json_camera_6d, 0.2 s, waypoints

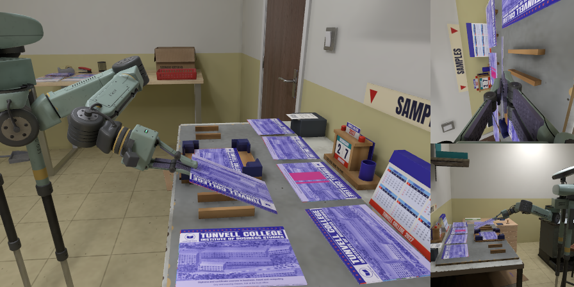R -60 53 684, 92 36 17, -40 86 32, 2. Base. Camera 1275, 0 -93 -36
{"arm": {"position": [-0.060, 0.053, 0.684], "rotation": [0.032, 0.359, -0.933, -0.397, 0.861, 0.318], "gripper": 0.002}, "base": [0.000, 0.000, 0.000]}

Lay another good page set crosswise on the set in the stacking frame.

{"arm": {"position": [-0.061, 0.006, 0.694], "rotation": [0.050, 0.358, -0.932, -0.404, 0.861, 0.309], "gripper": 0.000}, "base": [0.000, 0.000, 0.000]}
